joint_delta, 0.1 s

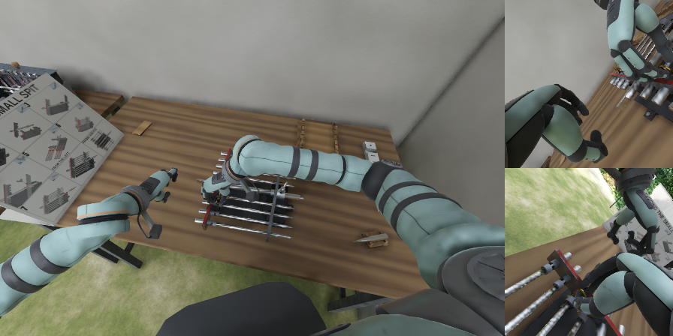R joints 52 37 -56 107 84 -71 12, 414 -8 105, 0 0 -100, 25 97 1, 16, tips 13 25 104, 17 54 106, 3 53 105. L joints 31 49 -45 125 29 -60 57, 464 107 139, 39 -13 -91, -75 53 -40, 16, tips 14 -19 91, 14 -60 91, 5 -36 62. Torso joints 292. Base. Camera 110 -20 614, 60 -17 -78, -25 -97 2

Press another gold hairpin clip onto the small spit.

R507502501505506495508501t500500500i500500500m500500500 L500500500500500500500501t500500500i500500500m500500500 B500500500
